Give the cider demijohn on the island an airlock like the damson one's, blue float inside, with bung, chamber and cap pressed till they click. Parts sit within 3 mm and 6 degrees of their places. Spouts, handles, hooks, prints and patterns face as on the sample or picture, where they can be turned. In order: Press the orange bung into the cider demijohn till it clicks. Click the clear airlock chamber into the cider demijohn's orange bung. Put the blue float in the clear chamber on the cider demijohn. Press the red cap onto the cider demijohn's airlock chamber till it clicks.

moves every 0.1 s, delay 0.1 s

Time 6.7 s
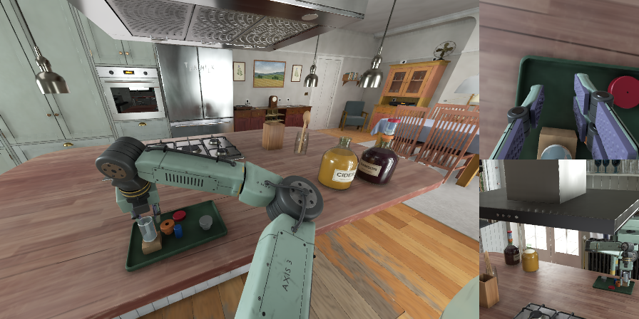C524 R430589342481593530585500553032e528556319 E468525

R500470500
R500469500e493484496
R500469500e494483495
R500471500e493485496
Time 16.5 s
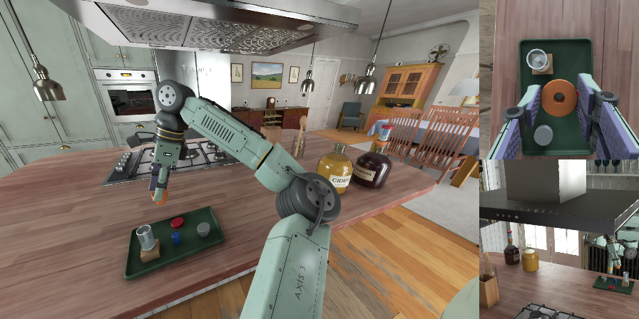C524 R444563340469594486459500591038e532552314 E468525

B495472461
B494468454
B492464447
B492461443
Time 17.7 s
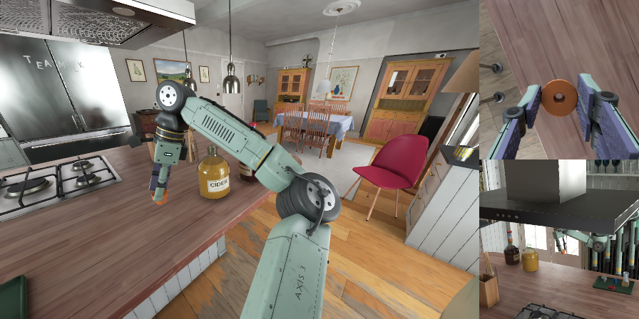C524 R444563341469594486459500591038e529552314 E468525

R499500500500500499500 B497483475
B498490484
hold
hold
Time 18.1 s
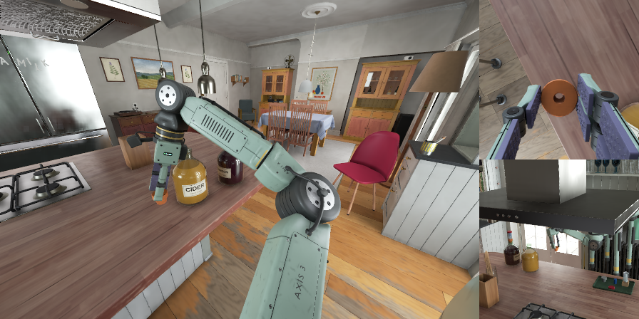C525 R444563341469594486459500591038e532552314 E468525

hold
hold
hold
hold
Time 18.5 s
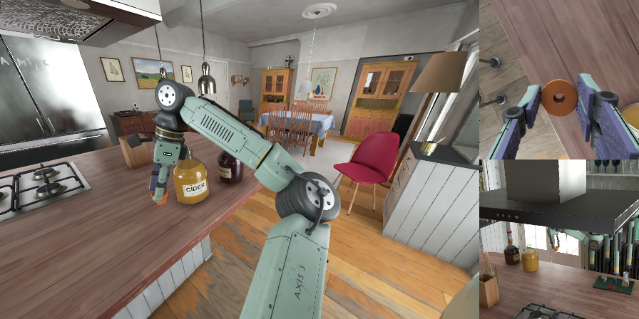C524 R444563341469594486459500591038e532552314 E468525

hold
E511501
E536502
E571504
E604506
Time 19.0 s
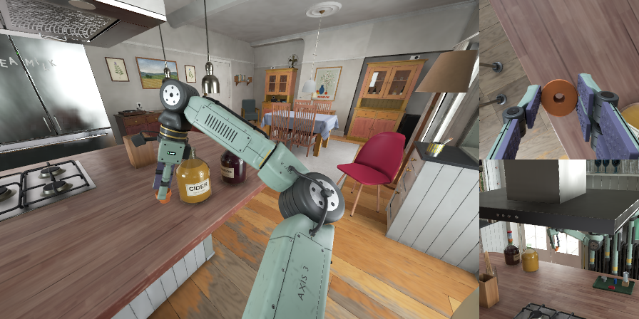C525 R449563343469594487462500593038e536552313 E471525

E628508
E637509
E631508
E609507
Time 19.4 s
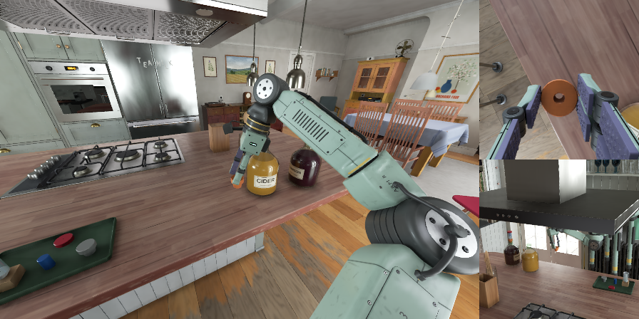C526 R507563353466594503509500600038e571551287 E498527

E574505
hold
hold
hold
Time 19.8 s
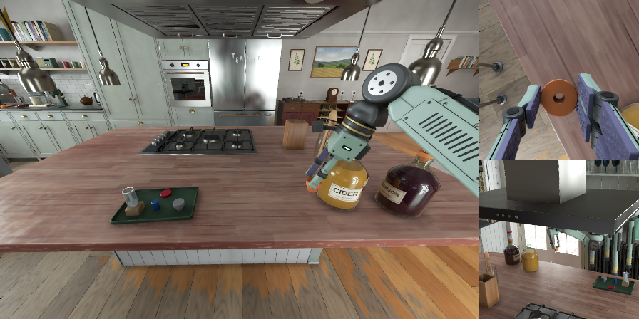C528 R554562341470594515545500589038e588551256 E520528

hold
hold
hold
R500500500500498500500
R500500500503490498500
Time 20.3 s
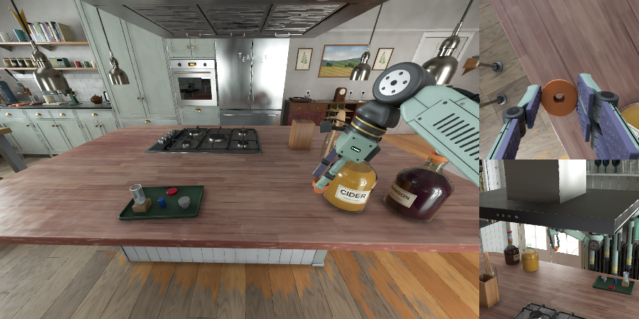C528 R556562340470594516547500588038e589551254 E521528

R500500500507479496500
R500500500511466494500e502508505
R500500500514456493500e501503502
R500500500515451492500e500499500
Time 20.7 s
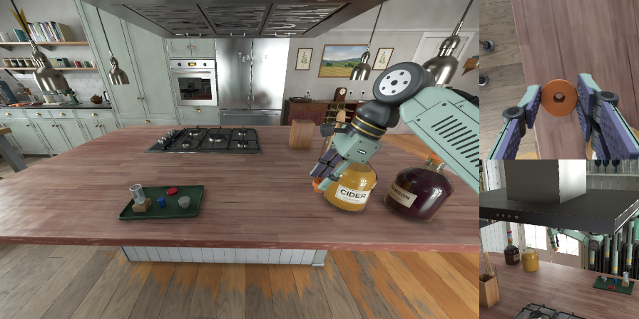C528 R556562340470594516512487598038e590553256 E521528

R500500500516450492500e500499499
R500500500516450492500e500502502
R500500500516449491500e500501501
R500500500516449491500e499497499
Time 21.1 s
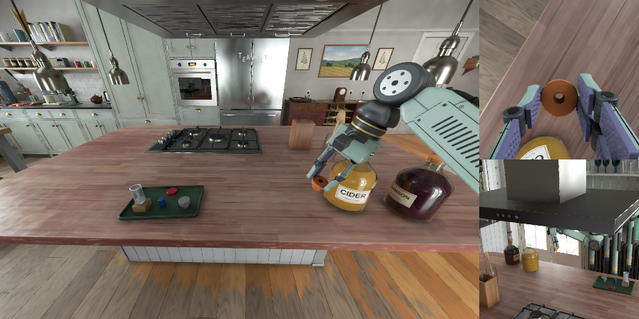C528 R556562340470594516443469576038e590554256 E521528

R500500500516450491500e500500500
R500500500516449492500e500501500
R500500500516450492500e500498499
R500500500516450492500e500500500
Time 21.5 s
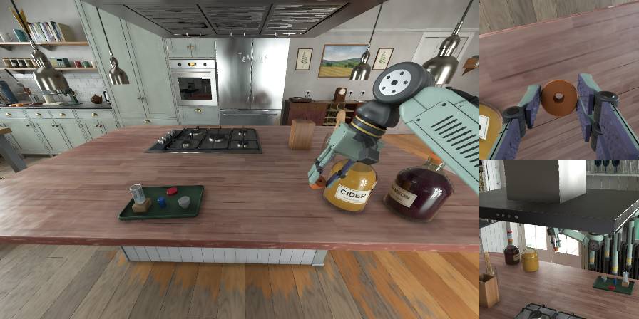C528 R556562340470594516406468510038e590554256 E521528

R500500500516450491500e500500500
R500500500516450491500e500501502
R500499500516449491500e500500501
R500500500516449492500e500499499
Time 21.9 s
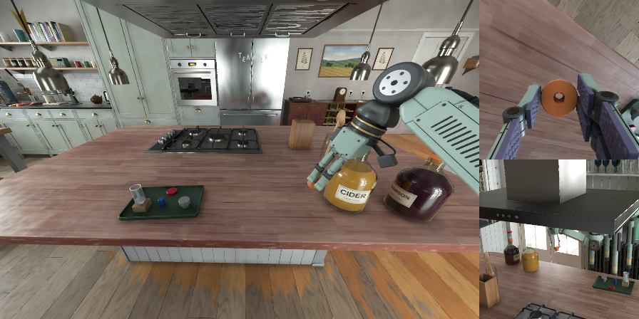C528 R556562340470594516422486439038e590554256 E521528

R500500500516448492500e500500500
R500500500516449491500e500501500
R500500500516449491500e499498499
R500500500516450492500e500500500
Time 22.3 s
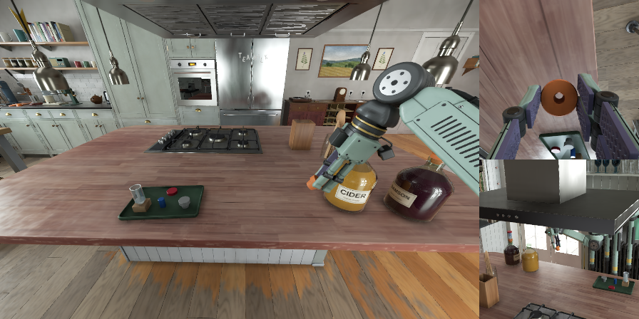C528 R556562340470594516483511402038e590554256 E521528

R500500500516449492500e501502500
R500500500516449492500e501502500
R500500500516450492500e500500500
R500500500514457493500e499497497
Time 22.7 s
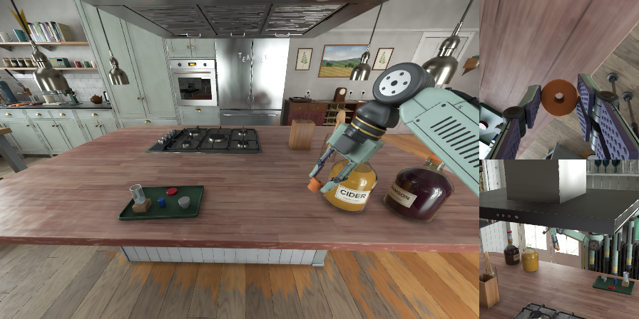C528 R556562340470594515554530421038e590554257 E521528

R501499501511468494500e499497499
R505497504507482495500
R511493508503494494500
R522487516503501491500
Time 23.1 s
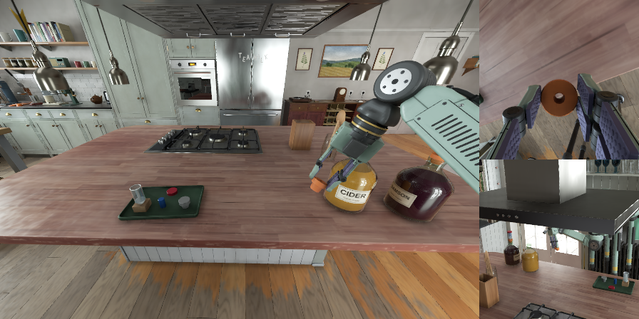C528 R557561341472594517582533452038e590553257 E521528

R532480522504504487500e489477511
R539475524505504485500e486473511
R541472525505504484500e484473513
R544470525505505483500e484478518
